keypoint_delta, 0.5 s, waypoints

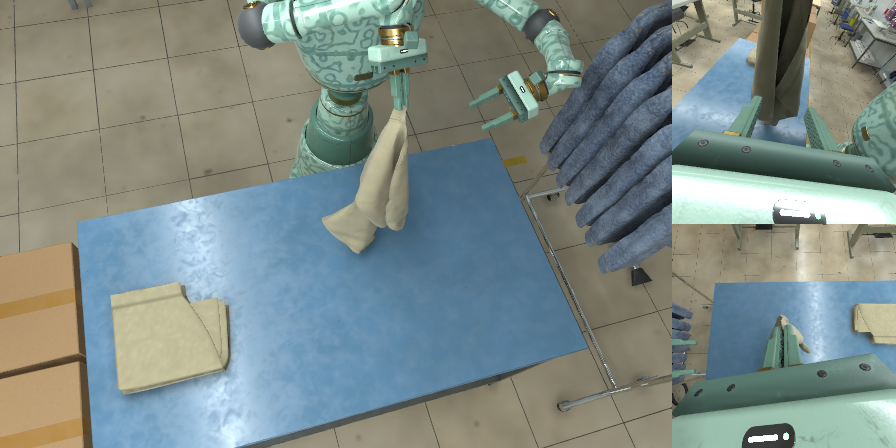R 184 865 681, 17 76 -63, -90 -14 -41, 3. L 407 1011 768, -86 41 -30, -33 0 95, 60. Base. Camera 1497, 5 91 42, 100 -6 0

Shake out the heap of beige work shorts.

R500499500504501503496500499 L500500500 B500500500
